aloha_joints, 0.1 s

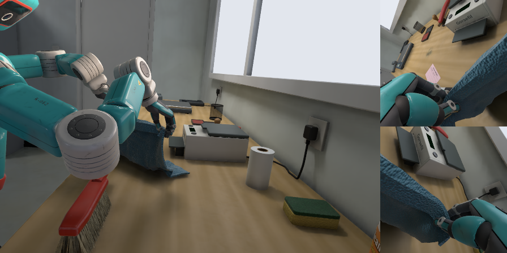R joints 40 67 -11 123 57 -96 46, 346 -266 129, 2 1 -100, 97 -25 1, 0, tips 15 39 79, 11 48 82, 3 44 82, -8 42 80, -19 44 72. L joints 107 2 -90 99 65 -102 108, 345 -60 131, 2 0 -100, -97 -26 -2, 0, tips 13 -24 83, 14 -34 83, 2 -33 82, -7 -25 78, -18 -30 72. Torso joints 324. Camera -61 -677 287, 77 60 -22, 63 -77 9
[1.873, 0.041, -1.570, 1.731, 1.138, -1.779, 1.888, 0.00, 0.013, -0.024, 0.083, 0.014, -0.034, 0.083, 0.002, -0.033, 0.082, -0.007, -0.025, 0.078, -0.018, -0.030, 0.072, 0.695, 1.174, -0.188, 2.152, 0.988, -1.676, 0.801, 0.00, 0.015, 0.039, 0.079, 0.011, 0.048, 0.082, 0.003, 0.044, 0.082, -0.008, 0.042, 0.080, -0.019, 0.044, 0.072, 0.324]

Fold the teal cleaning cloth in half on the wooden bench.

[1.873, 0.039, -1.631, 1.829, 1.169, -1.764, 2.008, 0.00, 0.018, -0.065, 0.044, 0.011, -0.008, 0.065, 0.004, -0.020, 0.074, -0.007, -0.023, 0.077, -0.018, -0.031, 0.072, 0.410, 1.275, -0.012, 2.257, 1.014, -1.581, 0.877, 0.00, 0.019, 0.071, 0.045, 0.014, 0.026, 0.073, 0.003, 0.033, 0.077, -0.008, 0.037, 0.079, -0.019, 0.044, 0.072, 0.323]
